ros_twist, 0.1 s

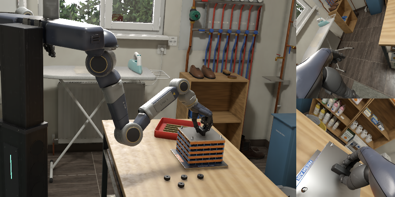R 464 -479 144, 3 -4 -100, 72 -69 5, 11, tips 15 33 124, 23 59 126, 6 60 125, -10 43 56, -22 42 50. L 336 358 363, 0 0 -100, -100 0 0, 96, tips 15 12 123, 21 -106 124, 4 -106 125, -13 -107 122, -28 -104 102. Base. Camera -1060 -1127 746, 82 50 -28, 54 -84 6

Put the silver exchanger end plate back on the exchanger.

right_twist: {linear: {x: 0.001, y: 0.008, z: -0.010}, angular: {x: 0.00, y: 0.00, z: 0.00}}
right_gripper: {position: 0.000}
right_thumb: {thumb_x: -0.021, thumb_y: -0.149, thumb_z: 0.043}
right_index: {index_x: 0.016, index_y: 0.084, index_z: 0.032}
right_middle: {middle_x: -0.002, middle_y: 0.033, middle_z: 0.021}
right_ring: {ring_x: 0.000, ring_y: 0.000, ring_z: 0.000}
right_little: {little_x: 0.000, little_y: 0.000, little_z: 0.000}
left_twist: {linear: {x: 0.000, y: 0.000, z: 0.000}, angular: {x: 0.00, y: 0.00, z: 0.00}}
left_gripper: {position: 0.096}
left_thumb: {thumb_x: 0.000, thumb_y: 0.000, thumb_z: 0.000}
left_index: {index_x: 0.000, index_y: 0.000, index_z: 0.000}
left_middle: {middle_x: 0.000, middle_y: 0.000, middle_z: 0.000}
left_ring: {ring_x: 0.000, ring_y: 0.000, ring_z: 0.000}
left_little: {little_x: 0.000, little_y: 0.000, little_z: 0.000}
cmd_vel: {linear: {x: 0.000, y: 0.000}, angular: {z: 0.00}}
